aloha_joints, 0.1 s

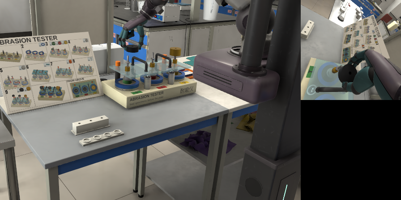R joints -22 53 -38 86 -102 -66 62, 602 88 237, 0 0 -100, 35 94 0, 45, tips 15 16 124, 23 75 125, 6 75 125, -10 42 56, -22 42 51. Torso joints 869. Base. Camera -577 876 584, 73 -56 -39, -59 -81 6
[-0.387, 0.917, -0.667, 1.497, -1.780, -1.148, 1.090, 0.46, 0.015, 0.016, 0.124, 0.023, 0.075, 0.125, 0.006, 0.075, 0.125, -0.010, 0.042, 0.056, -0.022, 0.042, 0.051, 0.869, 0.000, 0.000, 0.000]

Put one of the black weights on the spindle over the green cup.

[-0.402, 0.912, -0.665, 1.510, -1.775, -1.136, 1.092, 0.31, 0.016, 0.036, 0.120, 0.023, 0.065, 0.124, 0.006, 0.064, 0.122, -0.010, 0.042, 0.056, -0.021, 0.041, 0.051, 0.869, 0.000, 0.000, 0.000]
